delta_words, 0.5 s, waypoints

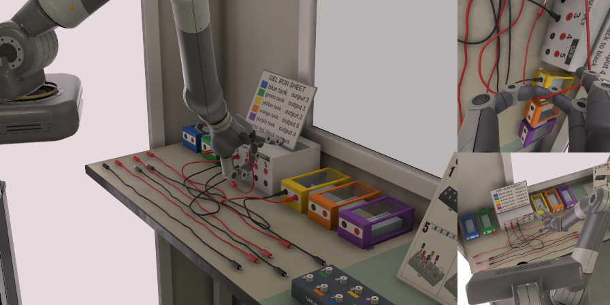R 45 681 1636, 40 82 40, 55 -57 61, 0, tips 0 -11 159, 30 83 181, 0 7 162, -30 102 174. Base. Camera 1590, -1 36 93, 100 1 0

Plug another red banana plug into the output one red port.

R right 79 up 14 near 2 tipaway 3 cw 13 tipright 1t500505497i500512496m500490495r500506495 B500500497
